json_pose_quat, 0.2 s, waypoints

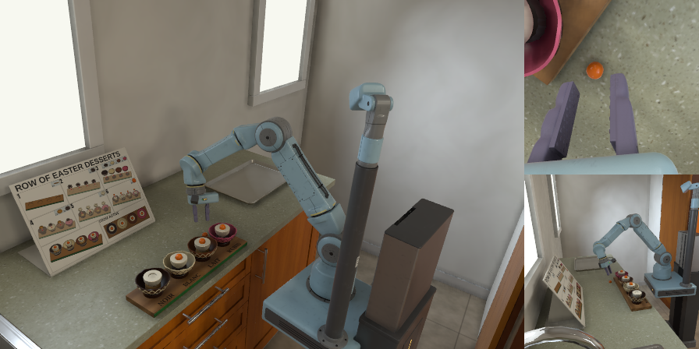R 526 180 84, -30 18 -94, 52 86 0, 30. Base. Camera -422 1034 884, 56 -71 -43, -76 -64 7
{"arm": {"position": [0.526, 0.180, 0.084], "rotation": [0.169, -0.264, -0.948, -0.046], "gripper": 0.030}, "base": [0.000, 0.000, 0.000]}

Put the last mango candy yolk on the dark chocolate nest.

{"arm": {"position": [0.526, 0.174, 0.067], "rotation": [0.170, -0.244, -0.954, -0.044]}}
